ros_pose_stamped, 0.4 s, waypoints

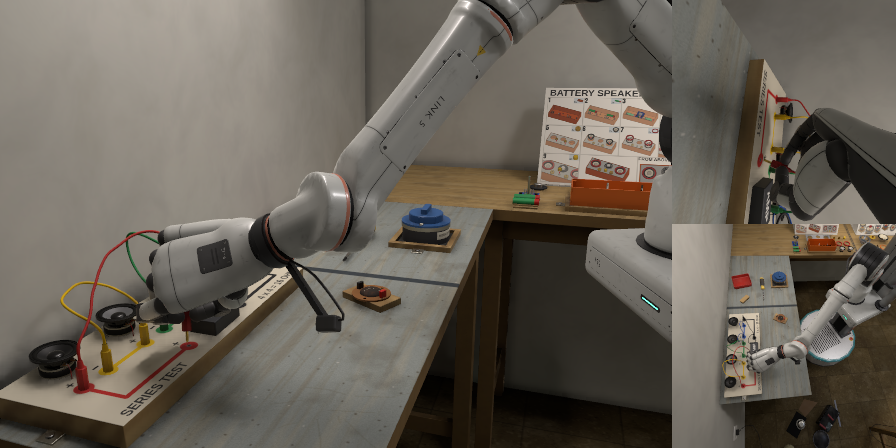R 823 81 870, 34 -69 -64, 92 39 7, 0, tips 26 51 154, 26 78 157, 10 64 89, -15 61 80, -31 59 73. Base. Camera 641 865 1232, -4 -96 -29, -100 4 -2
pose: {position: {x: 0.8233, y: 0.0806, z: 0.8696}, orientation: {x: 0.514, y: 0.745, z: -0.207, w: 0.371}}
gripper: {position: 0.0000}
thumb: {thumb_x: 0.0261, thumb_y: 0.0506, thumb_z: 0.1545}
index: {index_x: 0.0261, index_y: 0.0775, index_z: 0.1570}
middle: {middle_x: 0.0095, middle_y: 0.0638, middle_z: 0.0895}
ring: {ring_x: -0.0145, ring_y: 0.0611, ring_z: 0.0804}
little: {little_x: -0.0313, little_y: 0.0594, little_z: 0.0729}
base: {forward: 0.0000, left: 0.0000, turn_left: 0.000}

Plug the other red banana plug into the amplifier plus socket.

pose: {position: {x: 0.8231, y: 0.0810, z: 0.8638}, orientation: {x: 0.514, y: 0.745, z: -0.207, w: 0.372}}
thumb: {thumb_x: 0.0268, thumb_y: 0.0553, thumb_z: 0.1524}
index: {index_x: 0.0267, index_y: 0.0738, index_z: 0.1554}
middle: {middle_x: 0.0095, middle_y: 0.0638, middle_z: 0.0905}
ring: {ring_x: -0.0142, ring_y: 0.0616, ring_z: 0.0796}
little: {little_x: -0.0306, little_y: 0.0594, little_z: 0.0731}
